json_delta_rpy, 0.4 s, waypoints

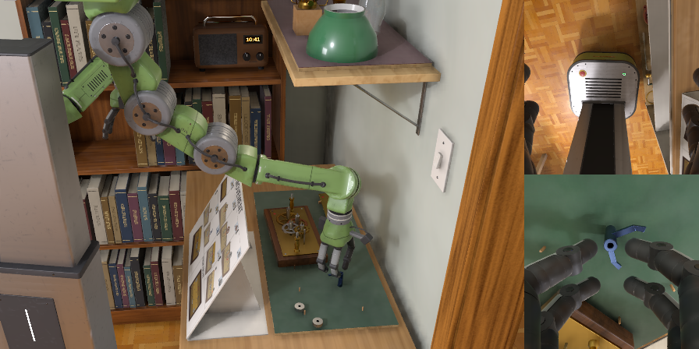R 134 -670 66, 0 0 -100, -88 48 0, 21, tips 19 -19 147, 18 19 146, -18 18 146, -18 -18 147. L 458 -43 260, 0 0 -100, 0 -100 0, 126, tips 18 74 147, 18 -74 147, -18 -74 147, -18 74 147. Base. Camera -1007 -614 983, 86 10 -50, 11 -99 0

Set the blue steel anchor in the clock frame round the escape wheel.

{"right": {"position": {"x": 1.0, "y": -0.1, "z": -10.4}, "rotation": {"roll": 0.0, "pitch": 0.1, "yaw": 0.0}, "thumb": {"thumb_x": 0.0, "thumb_y": -0.1, "thumb_z": 0.0}, "index": {"index_x": 0.0, "index_y": 0.1, "index_z": 0.0}, "middle": {"middle_x": 0.0, "middle_y": 0.1, "middle_z": -0.1}, "ring": {"ring_x": 0.0, "ring_y": 0.7, "ring_z": 0.0}}, "left": {"position": {"x": 0.0, "y": 0.2, "z": 0.0}, "rotation": {"roll": 0.0, "pitch": -0.1, "yaw": 0.0}}, "base": {"forward": 0.0, "left": -0.2, "turn_left": 0.0}}
